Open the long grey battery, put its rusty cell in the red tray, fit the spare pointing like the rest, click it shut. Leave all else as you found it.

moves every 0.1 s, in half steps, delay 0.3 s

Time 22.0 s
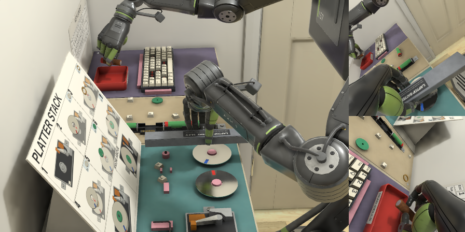C531 R445664604467594509475500403007t517530607i518559608m506545563r490542557l478542551e537622614 L513661498500600500500500400027t515474624i520432625m504432625r487432622l473436609e556626416

R501552498 Lt501479494
R503542499
R504526500
R504510497
R504502497
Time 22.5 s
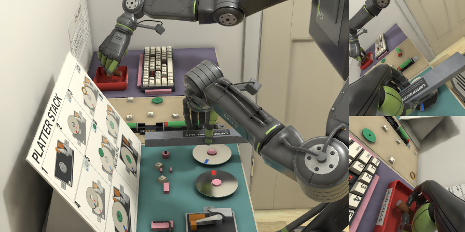C531 R445677604467594509475500403007t517530607i518559608m506545563r490542557l478542551e536624610 L513661498500600500500500400027t515474624i520432625m504432625r487432622l473436609e556626416

hold
hold
Ri501496498
Rt500501499i500499499
Rt500499500i500501500
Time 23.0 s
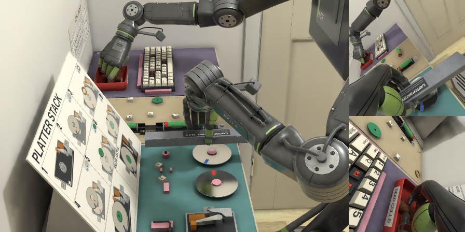C531 R445679604466594509475500403007t517530607i518559608m506545563r490542557l478542551e536624610 L513661498500600500500500400027t515474624i520432625m504432625r487432622l473436609e556626416

Rt500496500i500503500
Rt499494500i499505500
Rt499492500i498510500m500499505r500499502l500499501
Rt500498500i499508500m500500506r500498506l501498505
Rm500500506l500499504
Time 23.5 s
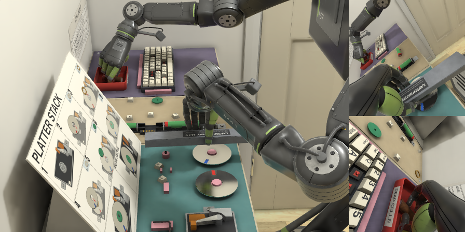C531 R445679604466594509475500403011t517527607i518561608m506545563r490542557l478542551e536624610 L513661498500600500500500400027t515474624i520432625m504432625r487432622l473436609e556626416

Rm500500506l500499502
Rr500500502l500500502
R503494499r500500502
R503476499500498500500m500500501r500500502
R503456499500494500500r500500502l500500502
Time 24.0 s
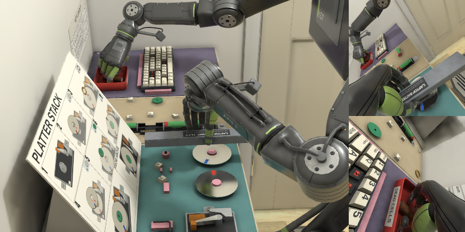C531 R445679604466594509475500403018t517524607i517570608m506544573r490540563l478540556e536624610 L513661498500600500500500400027t515474624i520432625m504432625r487432622l473436609e556626416

R506436496500478500500r500500502
R512430493500462500500
R530442483499452502500l501500501
R552466470500446500500
R568488460500444500500
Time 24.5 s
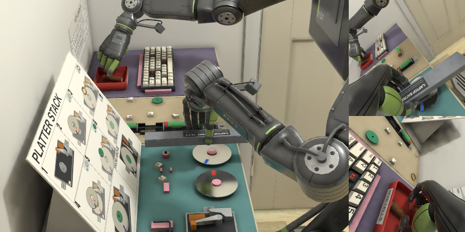C531 R445669603466594505486500401018t517524607i517570608m506544574r490540566l478540558e534619611 L513661498500600500500500400027t515474624i520432625m504432625r487432622l473436609e556626416

R575500454500446500500
R580506450501446498500
R580506450501444498500l500499500
R580506450498444499500
R580508450498444499500e520512514
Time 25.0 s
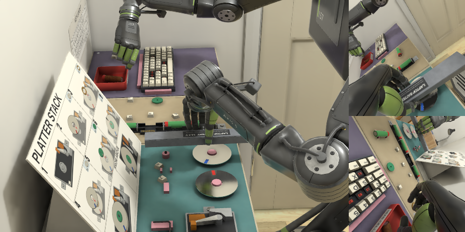C531 R463664592468594487539501408018t517524607i517570608m506544574r490540566l479540559e539624614 L513661498500600500500500400027t515474624i520432625m504432625r487432622l473436609e556626416

R577508451501446498500e516496526
R577506451501446498500e511486528
R578506449500444500500e506482525
R576506448498444499500e501478521
R577506446499446497500e495476515
